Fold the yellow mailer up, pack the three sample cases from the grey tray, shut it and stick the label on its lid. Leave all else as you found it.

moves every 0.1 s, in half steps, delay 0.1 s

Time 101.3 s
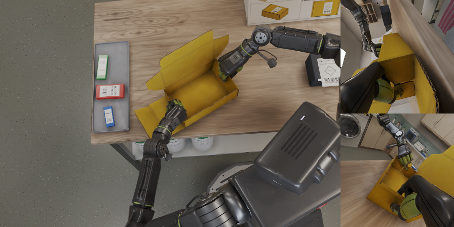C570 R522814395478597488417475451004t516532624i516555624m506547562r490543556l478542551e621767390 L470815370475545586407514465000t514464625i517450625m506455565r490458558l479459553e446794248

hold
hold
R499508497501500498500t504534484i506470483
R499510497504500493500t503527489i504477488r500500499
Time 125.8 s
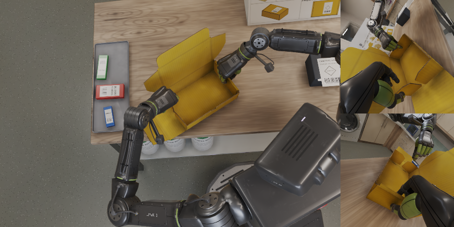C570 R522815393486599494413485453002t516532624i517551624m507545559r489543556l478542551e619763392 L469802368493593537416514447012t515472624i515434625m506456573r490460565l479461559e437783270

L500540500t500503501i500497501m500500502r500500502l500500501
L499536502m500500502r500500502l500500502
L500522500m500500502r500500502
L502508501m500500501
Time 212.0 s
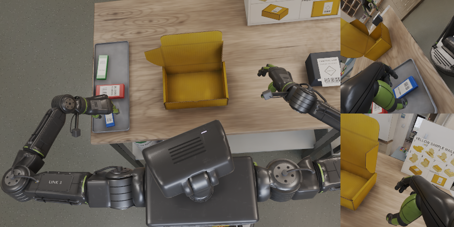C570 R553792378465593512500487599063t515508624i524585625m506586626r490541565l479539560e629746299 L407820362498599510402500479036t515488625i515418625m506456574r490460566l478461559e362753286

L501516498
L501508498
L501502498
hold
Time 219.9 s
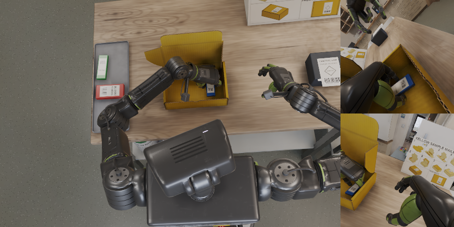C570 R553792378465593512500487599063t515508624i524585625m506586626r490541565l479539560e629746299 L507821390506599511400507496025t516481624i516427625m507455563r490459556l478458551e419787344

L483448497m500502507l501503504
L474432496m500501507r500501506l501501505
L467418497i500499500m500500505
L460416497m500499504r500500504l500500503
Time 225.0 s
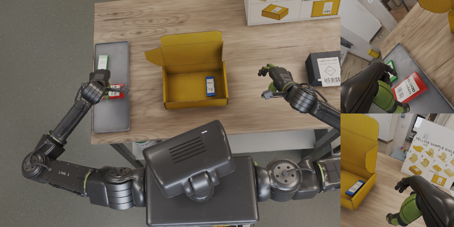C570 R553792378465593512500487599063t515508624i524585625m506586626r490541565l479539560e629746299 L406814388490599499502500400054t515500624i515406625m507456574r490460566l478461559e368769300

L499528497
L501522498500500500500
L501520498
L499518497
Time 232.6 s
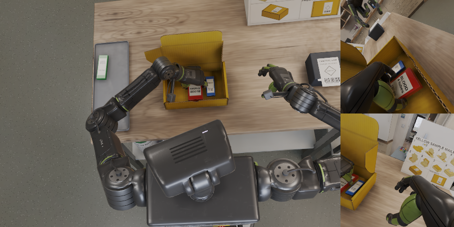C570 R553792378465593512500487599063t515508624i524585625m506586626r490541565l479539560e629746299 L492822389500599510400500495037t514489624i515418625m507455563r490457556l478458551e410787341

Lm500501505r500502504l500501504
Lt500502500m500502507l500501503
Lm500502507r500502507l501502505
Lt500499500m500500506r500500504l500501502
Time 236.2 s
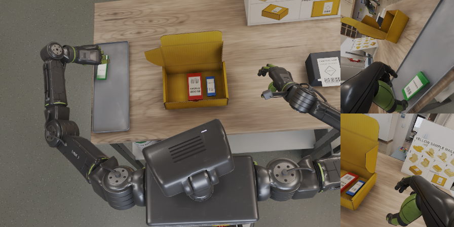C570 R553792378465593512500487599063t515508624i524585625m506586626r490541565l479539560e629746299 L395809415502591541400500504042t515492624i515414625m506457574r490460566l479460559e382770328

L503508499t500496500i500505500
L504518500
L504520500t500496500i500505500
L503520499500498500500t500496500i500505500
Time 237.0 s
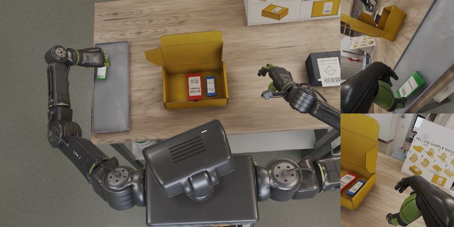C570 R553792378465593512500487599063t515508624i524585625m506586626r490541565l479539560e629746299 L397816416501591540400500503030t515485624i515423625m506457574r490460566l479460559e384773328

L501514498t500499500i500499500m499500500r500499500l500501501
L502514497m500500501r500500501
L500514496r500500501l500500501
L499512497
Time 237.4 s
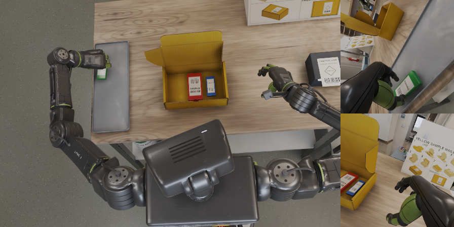C570 R553792378465593512500487599063t515508624i524585625m506586626r490541565l479539560e629746299 L397820416501591540400500503027t515482624i515424625m506457574r490460566l479461560e385774328

L500506500
hold
L501498498
hold
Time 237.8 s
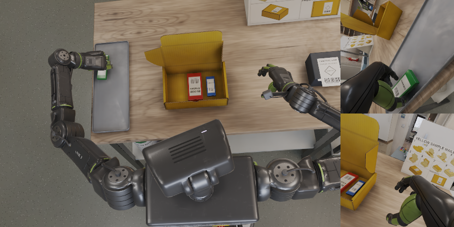C570 R553792378465593512500487599063t515508624i524585625m506586626r490541565l479539560e629746299 L397822416501591540400500503029t515484624i515423625m506457574r490460566l478461559e385775328

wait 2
Lt500494500i500505500
hold
Lt500495500i500505500
Lt501500500i500501500
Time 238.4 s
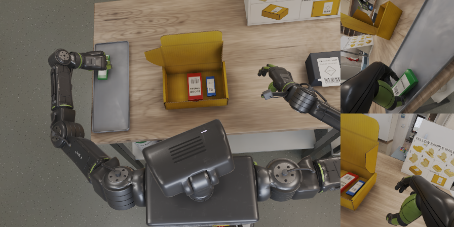C570 R553792378465593512500487599063t515508624i524585625m506586626r490541565l479539560e629746299 L397822416501591540400500503023t515480625i515426626m506457574r490460566l478461559e385775328

Lt501493499i501508499m500500499r500500499
Lt501485497i502515497m500500497r500500497l501500497
Lt501480495i502520495
Lm500500497r500500497
Lt502479495i503521495m500500497r500500497l501500498
Lt502480495m500500497r500500497l501499498
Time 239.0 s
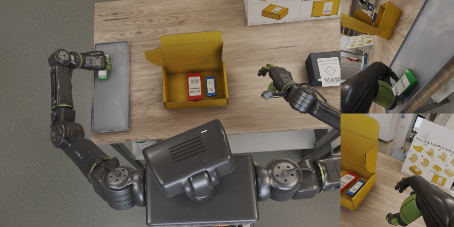C570 R553792378465593512500487599063t515508624i524585625m506586626r490541565l479539560e629746299 L397822416501591540400500503020t515477624i515428625m507457571r490460563l479461556e385775328

Li503521494m500500497r500500497l500500498
Lm500500497r500500497l500500498
hold
L501490498m500500497r500499498l500499498
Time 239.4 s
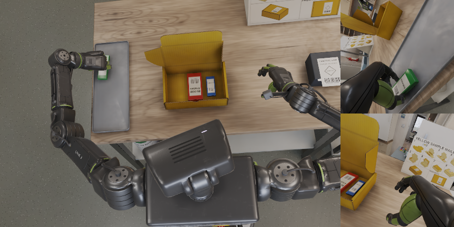C570 R553792378465593512500487599063t515508624i524585625m506586626r490541565l479539560e629746299 L397822416501591540400500503020t515478624i516429625m507456567r490460559l479460554e385775328

L501478498
L501452498
L501420498i502520495m500499498r499499499l500499499
L516418484500498500500
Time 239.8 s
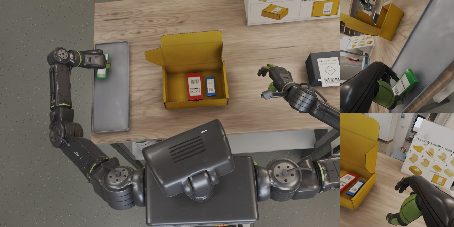C570 R553792378465593512500487599063t515508624i524585625m506586626r490541565l479539560e629746299 L397815416501591540400500503020t515478624i516429625m507456564r490459558l479459552e383771328

L548448459501496503500e464494455
L569474439501496503500r500499499e458500438
L578478432499496502500e466502440
L580478431499494502500
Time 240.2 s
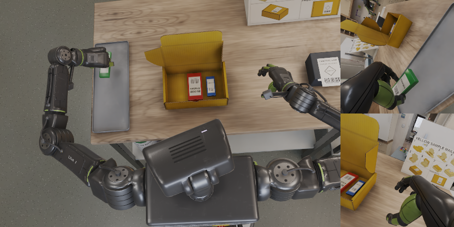C570 R553792378465593512500487599063t515508624i524585625m506586626r490541565l479539560e629746299 L408804407498591541400498501021t515478624i515429626m507455563r490458557l478459551e375771317

L579480433502494501500
L578480435502496501500
L576480434499496502500
L582482444499496502500
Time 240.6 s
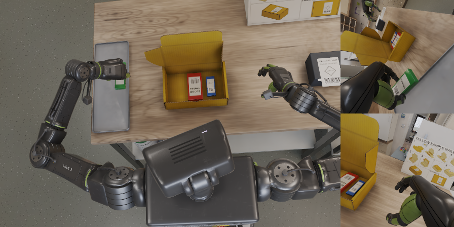C570 R553792378465593512500487599063t515508624i524585625m506586626r490541565l479539560e629746299 L425800392494591541400495496021t515478624i515429626m507455563r490458556l478459551e371769309

L589486464500496500500
L595492484500498500500
L600496499
L601500506
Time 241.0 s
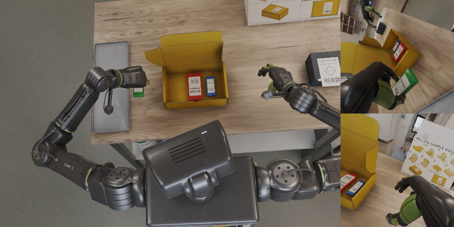C570 R553792378465593512500487599063t515508624i524585625m506586626r490541565l479539560e629746299 L444798386492591541400494494021t515478624i515429626m507455563r490458556l478459551e377773317

L603500507500500500500
L603498507500498500500
L601498506
L581512504
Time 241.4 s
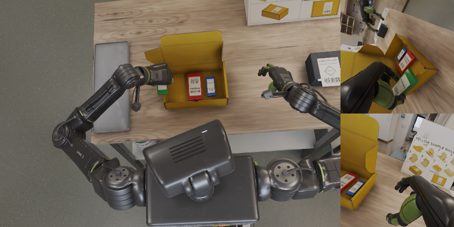C570 R553792378465593512500487599063t515508624i524585625m506586626r490541565l479539560e629746299 L467798388492591540400494493021t515478624i515429626m507455563r490458556l478459551e391779333

L546536501
L516552500
L501558498
L495558497
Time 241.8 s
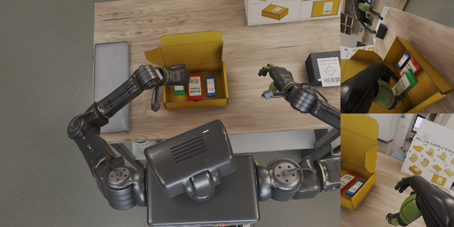C570 R553792378465593512500487599063t515508624i524585625m506586626r490541565l479539560e629746299 L477807389492591540400494493021t515478624i515429626m507455563r490458556l478459551e396784333

L495556497502500501500
L499546497
L499534497
L499522497
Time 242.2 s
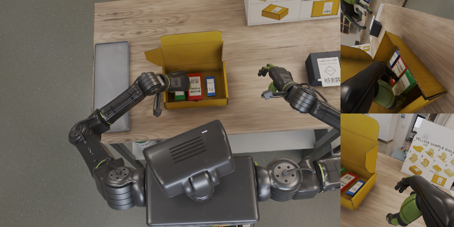C570 R553792378465593512500487599063t515508624i524585625m506586626r490541565l479539560e629746299 L477818389491591540400494493021t515478624i515429626m507455563r490458556l478459551e396788329

L497518498
L498512499
hold
hold
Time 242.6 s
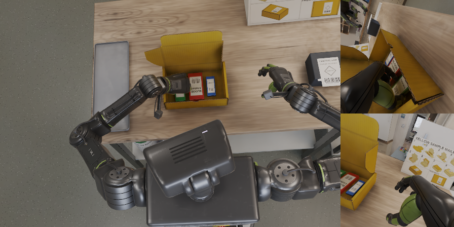C570 R553792378465593512500487599063t515508624i524585625m506586626r490541565l479539560e629746299 L477821389492591540400494493021t515478624i515429626m507455563r490458556l478459551e396789329

hold
L498498499500500500500
hold
hold
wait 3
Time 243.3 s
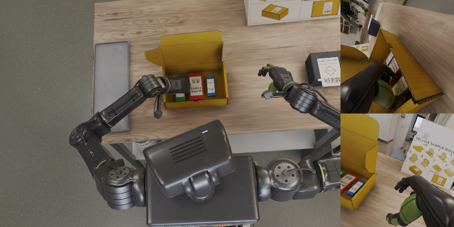C570 R553792378465593512500487599063t515508624i524585625m506586626r490541565l479539560e629746299 L476821389492591540400494493021t515478624i515429626m507455563r490458556l478459551e396789328

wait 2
Rt500507500i500492500m500493500 Lt501485497i501514497
Rt500512500i500487500m500488500 Lt500496499i500504499
Rt500511500i500488500m500488499 Lt500501500i500499500
Rt500510500i500489500m500487499 Lt500503500i501497500
Rt500509500i500495500m500495500 Lt500505500i501495500m500500501r500500501
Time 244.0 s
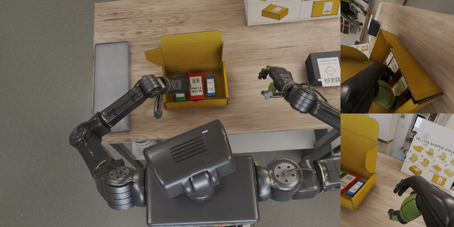C570 R553792378465593512500487599036t515520625i524571625m506572625r490541565l479539560e629746299 L476821389492591540400494493024t515480624i515427626m507455563r490458556l478459551e396789328

Rt500503500i500496500m500496500 Lt500505500i500495500m500501505r500502503l500501504
Rt500504500m500498500 Lt500503500i500495500m500500506r500502506l500501503
Rt500504499i500497500m500497499 Lm500500506r500501504l501503504
Rt501515496i499492498m500492498r500500498l500500498 Lm500500506r500500503l501501504
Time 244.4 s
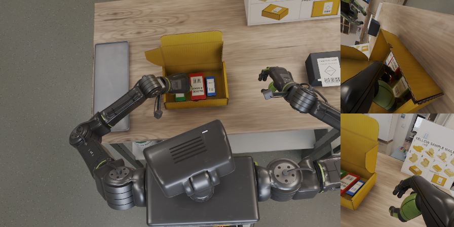C570 R553792378465593512500487599026t515526624i524567625m506567625r490541565l479539560e629746299 L476821389492591540400494493031t515484624i515422626m507456569r490460561l478460555e396789328

Rt500506498i499497499m500497499r500499500l500500499 Lm500501505r500500502l501501504
Rt500497501i500502501m500502501l500500501 Lt500499500r500500502
Rr500500502 Lr500500502
L499494497r500500502l500500501
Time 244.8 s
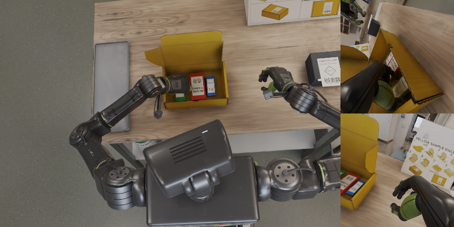C570 R553792378465593512500487599022t515529624i523566626m506566625r490540566l479539560e629746299 L476821389492591540400494493030t515484624i515421626m507457574r490460564l479461559e396789328

L501480498i499500500r500500502
L503462499i499501500
L501438498i500502500
L498420496
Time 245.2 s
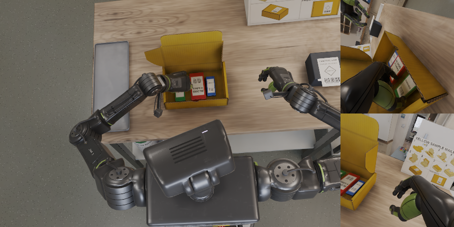C570 R553792378465593512500487599024t515527624i523566626m506567625r490540566l479539560e629746299 L477814389492591541400494493029t515484624i515422626m507457574r490460566l479461559e396786331

R493498496 L495410497
R481500493498498496500 L489416498497496498500
R447504487490494494500 L480446495492490490500
R415508482483492490500 L469472493486484485500
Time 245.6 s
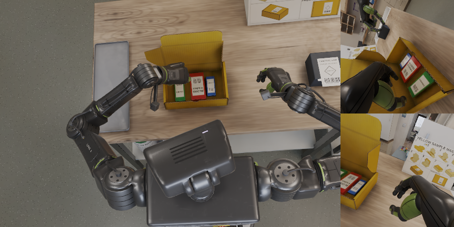C570 R548793376467594508497491600024t515527624i523566626m506567625r490540566l479539560e628747305 L475797388493592538401497490029t515484624i515423626m507457574r490460566l479461559e394780335

R401510479479492485500 L465486493485480482500
R399510478481496482500 L465486493485480482500
R402508477490500478500e416506638 L466484491485482482500
R401510474500504477500e393506637 L466484491485482482500
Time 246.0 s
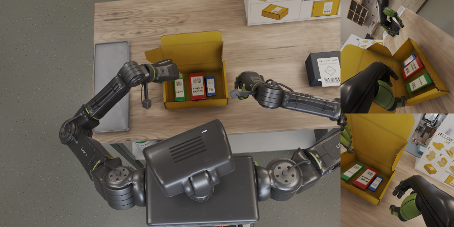C570 R527796372479598494494504600024t515527624i524566626m506567625r490540566l479539560e614750334 L468794386501596526404508475029t515484624i515423626m507457574r490460566l479461559e389780329

R404514478514504480500e380512620 L466486491485482482500
R404516482524502484500e367520603 L467486492485480482500
R409518488518500481500e361518585 L468486491485480482500
R424524495508500479500e380512561 L467484490485482482500
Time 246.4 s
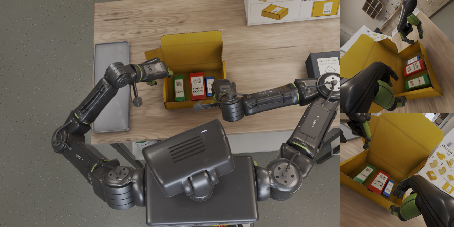C570 R507800369494600506496493600024t515527624i524566626m506567625r490540566l479539560e585753357 L461792384512598516410517460029t515484624i515423626m507457574r490460566l479461559e383779322

R458532501 L467484492485482482500
R489538503 L469486493485480482500
R504540505 L473486491485480482500
R506534506 L476486490486484485500
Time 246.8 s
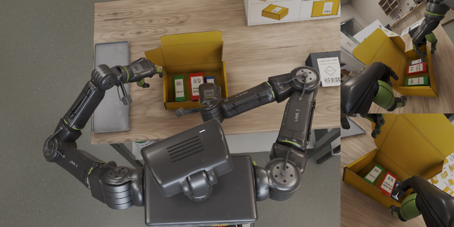C570 R501808370500600507496493600024t515527624i524566626m506567625r490540566l479539560e577758360 L454789383524597507420524445029t515484624i515423626m507457574r490460566l479461559e378778315

R502518504 L484492495492492490500
hold
R501500498
hold
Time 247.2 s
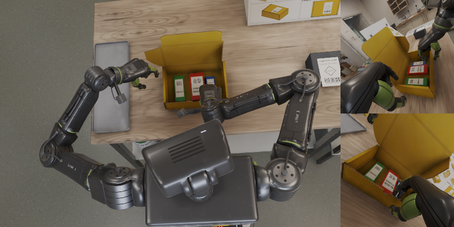C570 R501811371499600507496493600024t515527624i524566626m506567625r490540566l479539560e577759359 L452788382528596504423526441029t515484624i515423626m507457574r490460566l479461559e376777313

hold
hold
R504496498 L503498495
hold
hold
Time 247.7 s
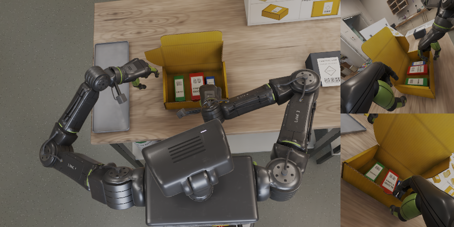C570 R502811370499600507496493600024t515527624i524566626m506567625r490540566l479539560e577759359 L452788382528596504423525441029t515484624i515423626m507457574r490460566l479461559e376777313

L504498498
Lt500501500i500498500m500500501
Lt500508501i502490501m499498514
Lt500518501i504482501m498486535
Lt500524499i507477499m499456546
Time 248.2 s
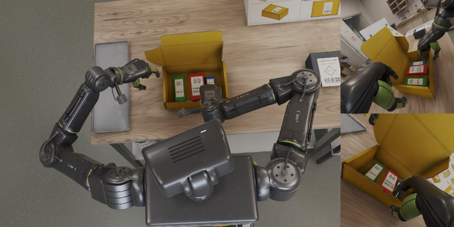C570 R502811370499600507496493600024t515527624i524566626m506567625r490540566l479539560e577759359 L452788382528596505423525441044t515492625i517412627m505455591r490460566l479461559e376777313

Lt500520498m501446534
Li505490498m502454514
Lm501476502
hold
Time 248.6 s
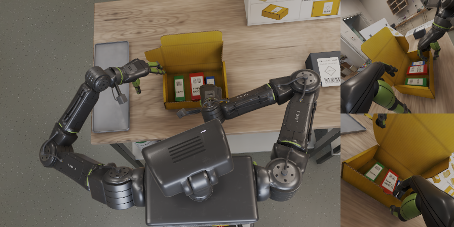C570 R502811370499600507496493600024t515527624i524566626m506567625r490540566l479539560e577759359 L452788382528596505423525441096t515511623i524396625m506397626r490460566l479461559e376777313

hold
hold
Lm500499500
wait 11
Rt500505500i500494500m500496500 L499484506493488491500t500492502i500504501m500505500
Rm500495500 L498470515485480482500t500490502i500505501
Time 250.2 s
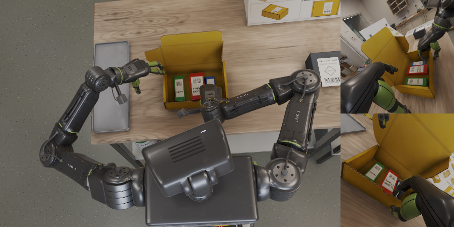C570 R502811370499600507496493600022t515528624i524565626m506566625r490540566l479539560e577759359 L452787382530595504426526438096t515510623i524397625m506395626r490460566l479461559e376777313

Rt500505500i500493499m500495500 L496464519481476477500t500492501i500503500
Rt500504500i500493499m500495500 L496466519480476479500t500496500i500499499m500504500
Rt500504500m500495500 L497466517482476480500t500497500m500504500
Rt499504500i500496500m500495500 L497466517483476478500t500496500i500496498m500504500
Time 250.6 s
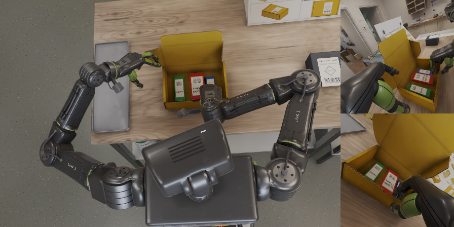C570 R502811370499600507496493600008t516534624i524556625m506559625r490540566l479539560e577759359 L451780387546589497443526422083t515501625i523405627m506401626r490460566l479461559e377777314

Rt499504500i500496500m500495500 L498466515483476478500t500496500i500491498m500504500
Rt500504500i500501500m500495500 L498466515482478480500t500497500m500504500
Rt500505500i500501500m500495500 L498466515482478480500t500497500m500504500
R504500498500498500500t500505500m500499500 L498466515483476478500t500497500m500505500
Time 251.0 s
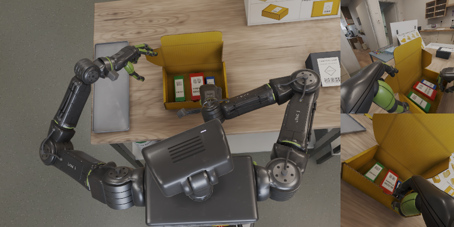C570 R502811370499600507496493600001t515539625i524556625m506554626r490540566l479539560e577759359 L451772390560579494461522410080t515497625i523399626m506406626r490460566l479461559e377776315

Rt501508497i499495498m500496497r500500499l500500499 L498466515483476478500t500497500m500505500
Rt503522490i497488495m499489493r500500497l500500498 L496468514483478478500t500497500m500505500
Rt505534481i496482492m499482489l501500497 L497468517481476477500t500497500m500505500
Rt505536479i496482492m499481489r500500497 L497468517480476479500t500497500m500505500
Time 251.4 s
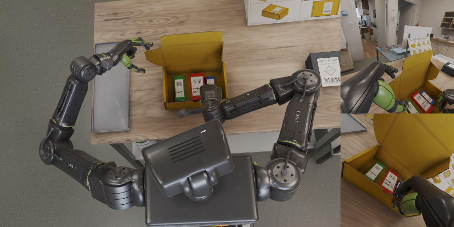C570 R502811370499600507495493600000t515541624i523554625m505554625r490540564l479540558e578759359 L450765394574567495482514403073t515493625i523398626m506412626r490460566l479461559e377775316

Rm499481489r500500497l501501497 L498466515482476480500t500497500m500505500
Rr500500497 L499466513482478480500t500497500m500505500
R501498498r500500497l500500498 L502470515484478479500t500497500m500505500
Rr500500497l500500498 L510480522485480482500t500497500m500505500
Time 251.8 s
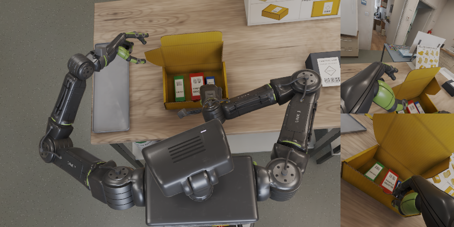C570 R502811370499600507495493600000t516541624i526553625m507553625r490540560l479540555e578759359 L450758398584554501500501400067t515490625i523398626m506419626r490460566l479461559e377774317

L536498538490488489500t500497500m500505500
R501500498r500501497l500501498 L558516548t500497500m500505500
R503502499 L552514533t500497500m500506500
R503504499 L533504510502500501500m500506500
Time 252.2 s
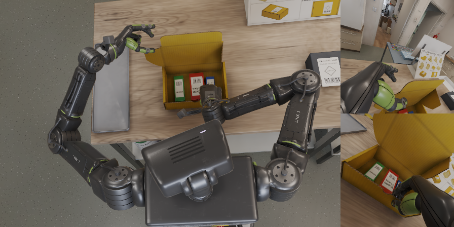C570 R502811371499600507495493600000t516541624i526553625m507553625r490541557l478541553e578759359 L459759407587550502505496400060t515486625i523398626m506425626r490460566l479461559e384776326

R503508499r499501499l500501498 L523498500t500498500m501506500
R503510499 L523498497t500497500m501506500
R503514499 L524498498m500506500
R502516501i493482491r500502499 L525498501t500497500m500506500
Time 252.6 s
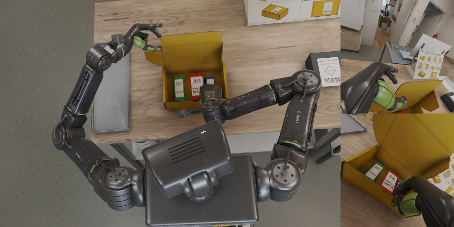C570 R502811371499600508495492600000t516541624i526553625m507553625r490542556l478542551e578760359 L464759407587550503505497400053t515484625i523398626m507433626r490460566l479461559e386777328

R502520501 L524498503t500497500m500506500
R502522501 L522498502t500497500m500506500
R504524500 L522500502t500497500m500506500
R504526500 L522500502t500496500m500506500
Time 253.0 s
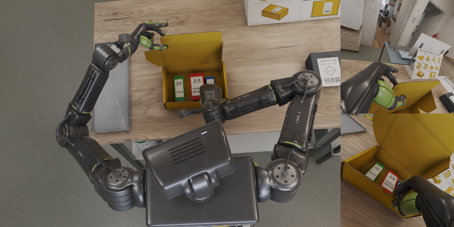C570 R502812371498600508495492600000t516541624i525552624m507552624r490543556l478542551e578760359 L469759407587550503505497400046t515480625i523398626m506441626r490460566l479461559e389777331

L513500501m500506500
Lt500496500m500506500
Lt500496499m500505499
Lt500496499
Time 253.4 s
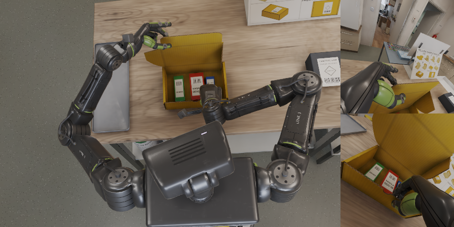C570 R502812371498600508495492600000t516541624i525552624m507552624r490543556l478542551e578760359 L470759407587550503505497400038t515476624i523398626m507448626r490460566l479461559e390777332

Lt500496500
hold
hold
Lt500497500
